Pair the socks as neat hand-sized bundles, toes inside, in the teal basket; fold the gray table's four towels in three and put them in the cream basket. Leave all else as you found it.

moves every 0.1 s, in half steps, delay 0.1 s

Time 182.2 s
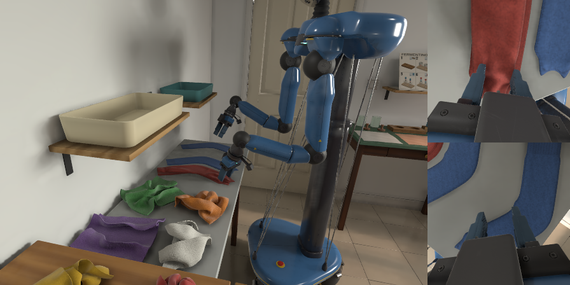C521 R510624599455585471447501585043e608603595 L517644505473592527571500571044e611603488

hold
hold
L502504500500500500490
hold
hold
L500504500
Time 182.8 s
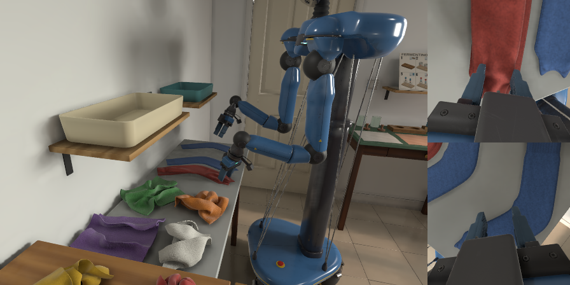C521 R510624600455585471447501585043e607603595 L517644505472592527571501571040e612603488

hold
L502504500500500498497
hold
hold
L500504502500500500490
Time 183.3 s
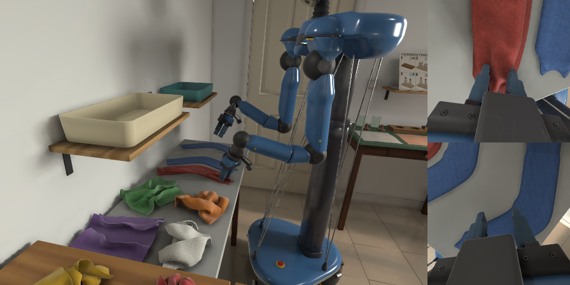C521 R510624600455585471447501585043e607603595 L517644505473593526571501571031e612603488

hold
hold
L502504500502500498500
L502504500502500498490
hold
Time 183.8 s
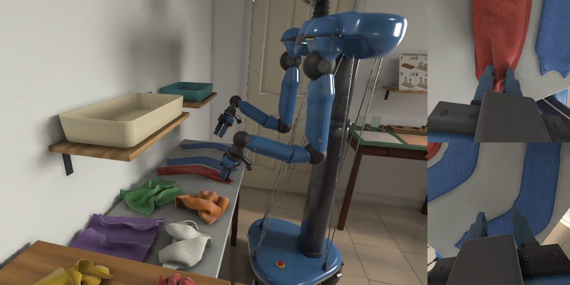C521 R510624599455585471447501585043e607603595 L517644505473592527570500571012e612603488

L502504502500500498497
hold
hold
L500504500500500500495
hold
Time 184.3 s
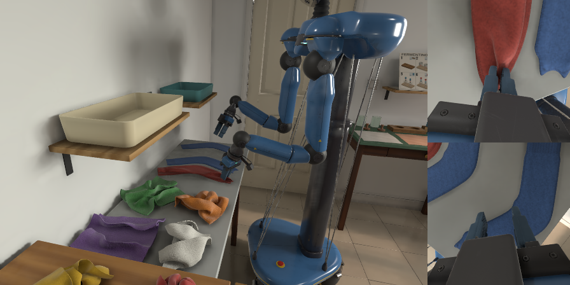C521 R510624599455585471447501585043e607603595 L517644505473593526570501571006e612603488

hold
hold
L504500498
L509494495
L515488488
L518482484
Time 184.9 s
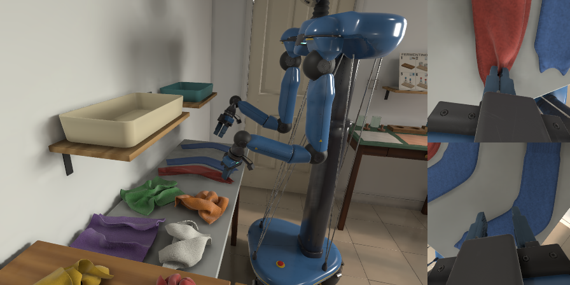C521 R510624599455585471447501585043e607603595 L519642503473593526570500571006e613603488

L520478481
L522478479
L527480477500498498500
L531484472
L536484465
